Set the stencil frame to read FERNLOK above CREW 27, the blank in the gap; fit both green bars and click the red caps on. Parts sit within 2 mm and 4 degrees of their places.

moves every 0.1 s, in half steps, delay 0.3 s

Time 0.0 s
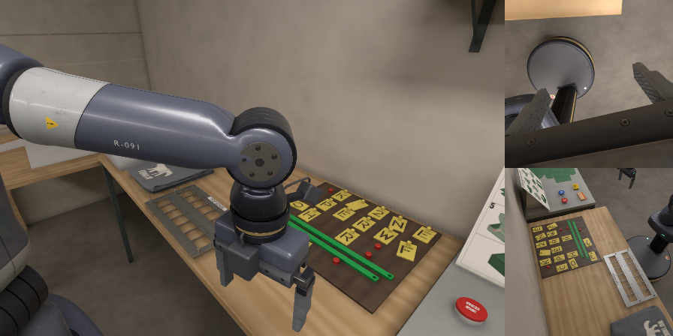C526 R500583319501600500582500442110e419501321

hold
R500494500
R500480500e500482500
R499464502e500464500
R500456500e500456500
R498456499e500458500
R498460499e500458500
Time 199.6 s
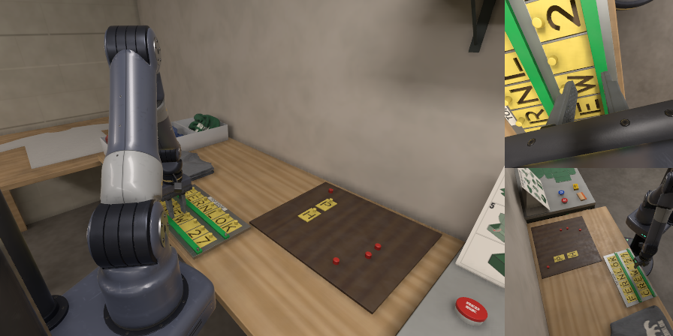C526 R436637447500600500432500427034e441505405

R605498480500472500500
R605500480500472500500
R603500479500472500500
R603500479502472499500
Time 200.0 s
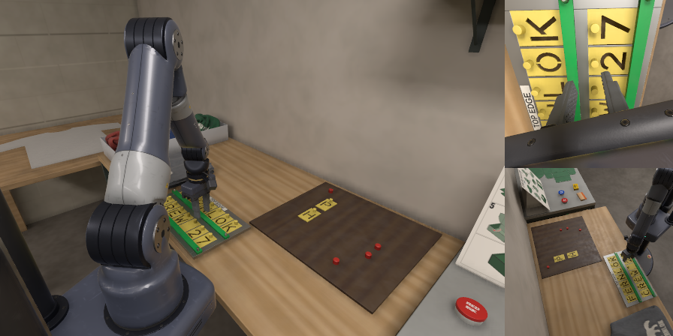C526 R459635443500600500449500414034e454504402

R605500480500472497500
R605500480499472498500
R602500480500472500500
R602498480500472500500
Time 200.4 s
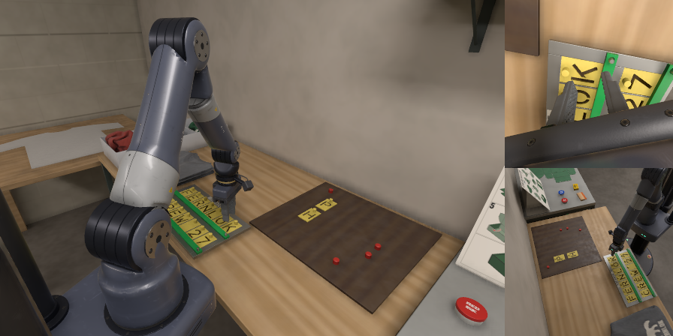C526 R482636439500600500468500405034e467505400

R602498480499472498500
R603500479499472498500
R603500479502472499500
R602500480502472499500
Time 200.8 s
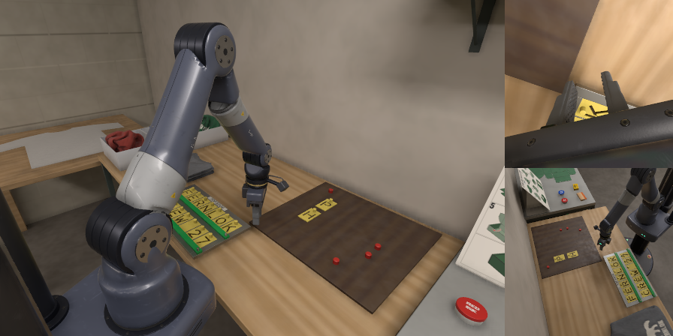C526 R505636435500600500489500401034e479508397

R602498480500472500500
R603500479500472500500
R603500479499472498500
R600500481499472498500
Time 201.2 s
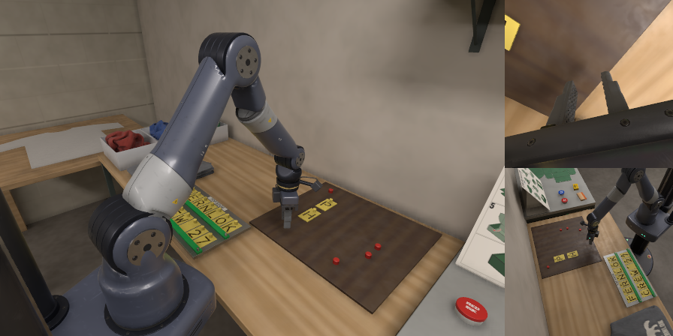C526 R527636431500600500510500401034e491513393

R600498481502472499500
R602498480502474499500
R602500480500474500500
R602502480500472500500
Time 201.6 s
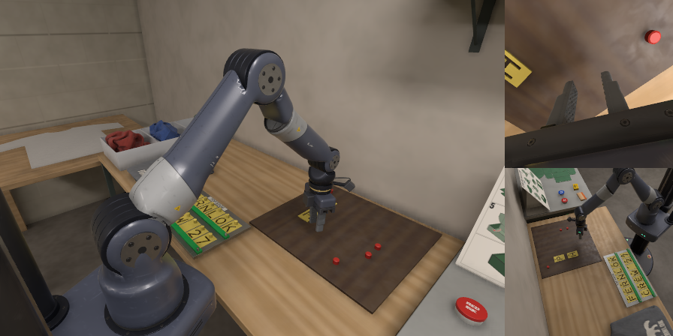C526 R550636427500600500532500405034e502521390

R599506480500472497500
R599512480500474497500
R593522482500474500500
R571530487502480499500
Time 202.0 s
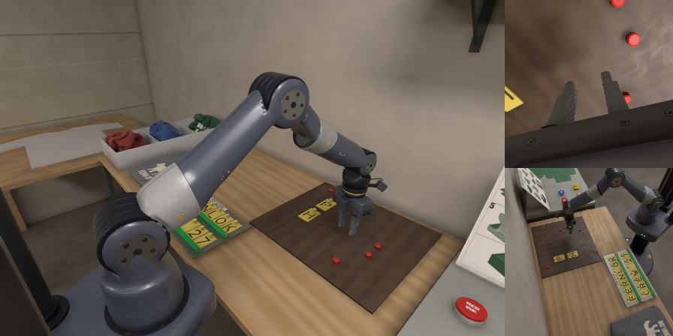C526 R573636423500600500551500414034e513533387

R538534493500490497500
R513524497
hold
hold
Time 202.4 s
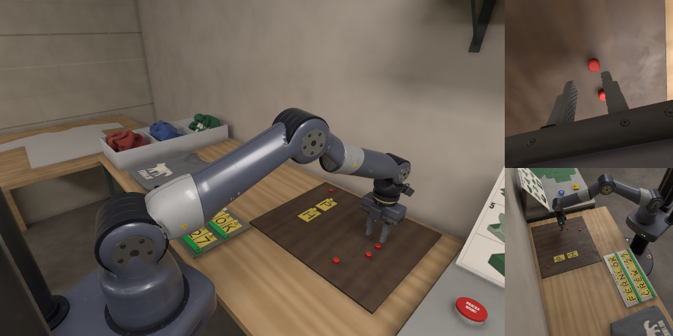C526 R591642419500600500564500423034e522550386

R497498500
hold
hold
hold
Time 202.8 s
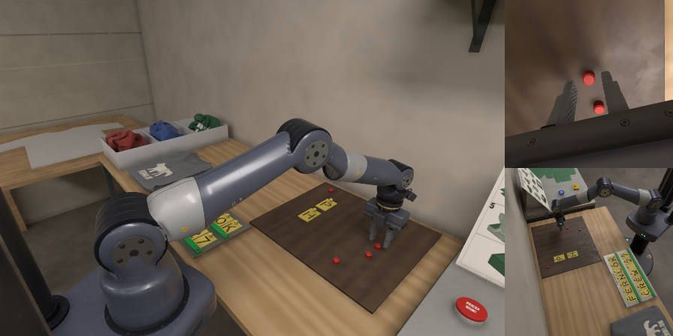C526 R592644419500600500565500424034e522551386

R496498501
hold
hold
hold
R499506498
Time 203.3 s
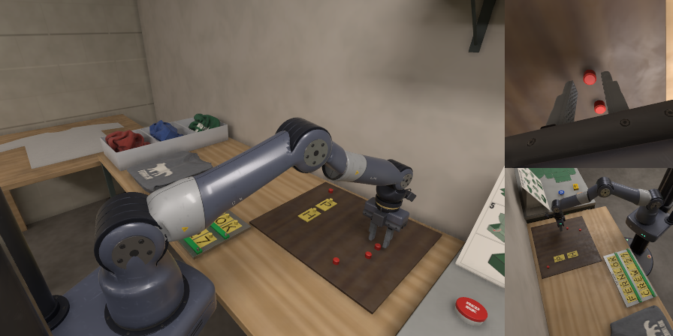C526 R592644420501600500565500424034e522551386

R499514498
R500518500
R500516500
R499508498
R499502498
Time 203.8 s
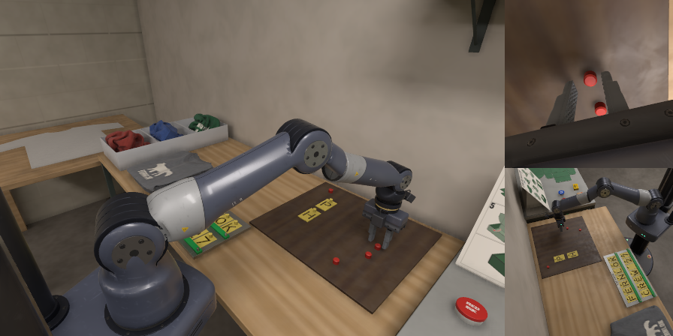C526 R592647420501600500565500424034e523553387

R499498498500498500474
hold
hold
hold
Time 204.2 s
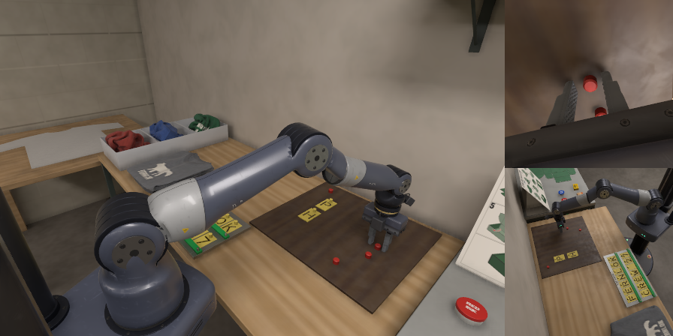C526 R592649420501600500565500424034e523554387

hold
hold
R499494498
R497478500
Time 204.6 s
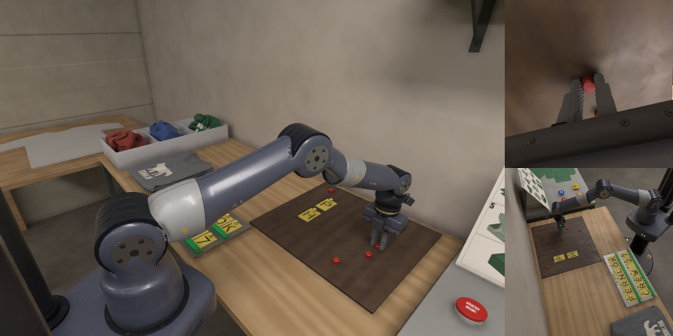C526 R592649420500600500565500424017e523554387

R491460502
R467448513
R440448528
R419460537
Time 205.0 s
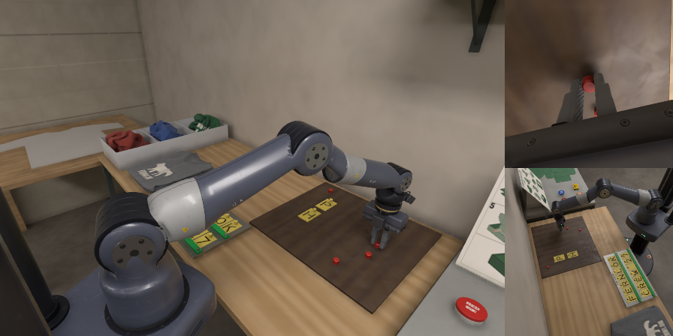C526 R592644420501600500565500424017e522551387

R407476541
R403488542
R403494542
R404496543
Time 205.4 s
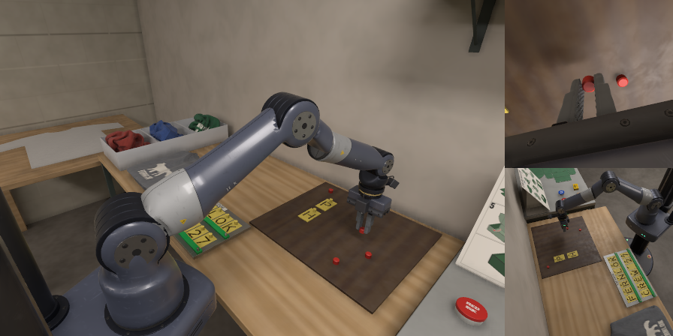C526 R575636428501600500565499424016e513535390

R403498545
R404498543
R406498542
R404498541
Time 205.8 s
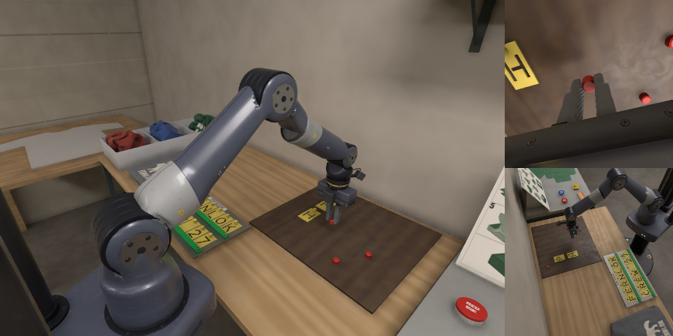C526 R554636437501600500565499424016e502525396

R401498543
R404498543
R404498543
R404498543
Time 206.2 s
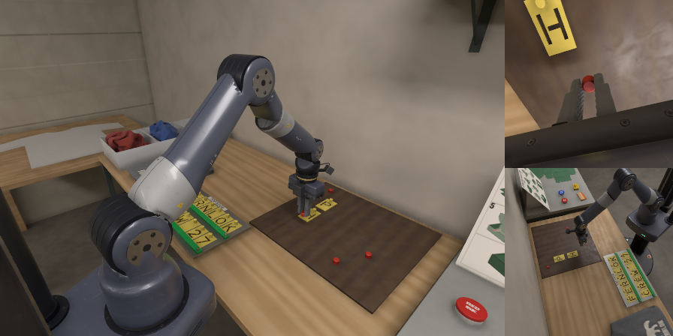C526 R533636447501600500565499424016e491519401

R404498543
R406498542
R403498542
R403500542
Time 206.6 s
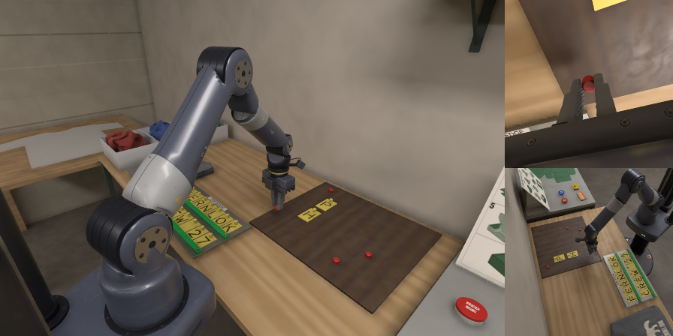C526 R511636457501600500565499424016e480517407

R406500542
R404498543
R406498542
R406498542
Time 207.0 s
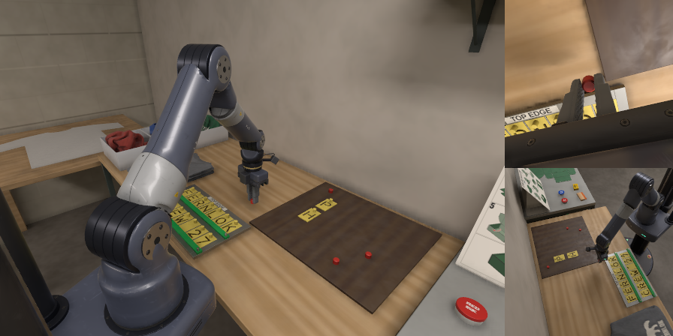C526 R490636466501600500565499424016e468516412

R404500543
R404498543
R406498542
R404498541
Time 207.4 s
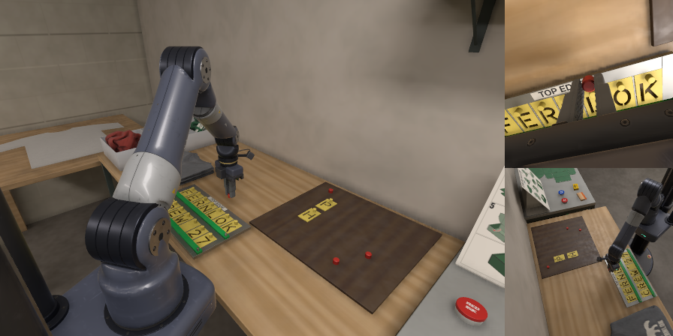C526 R469636476501600500565500424016e457518417

R407498541
R406500542
R406500542
R404500541500502500500
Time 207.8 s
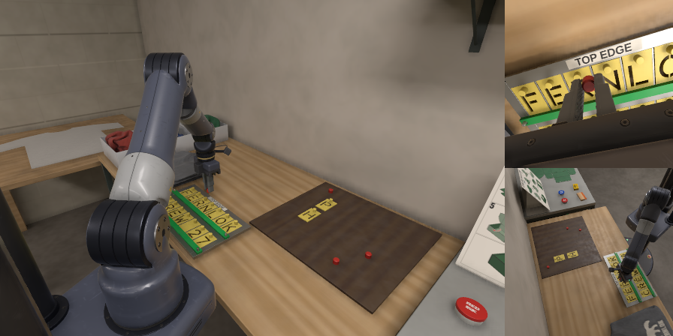C526 R445636487500600500565499424016e445522422

R407502541
R410508541
R419514537
R445522524
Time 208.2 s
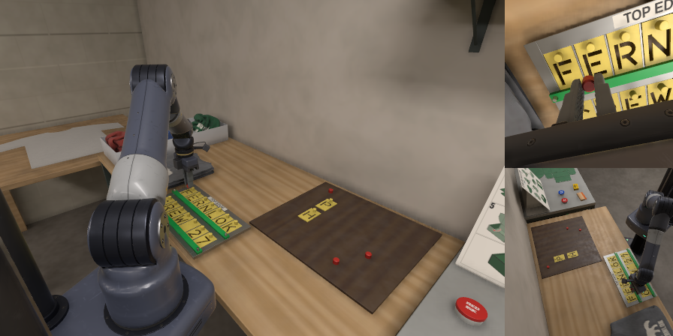C526 R426636496501600499564499424016e434530427

R475526510
R491516502
hold
hold
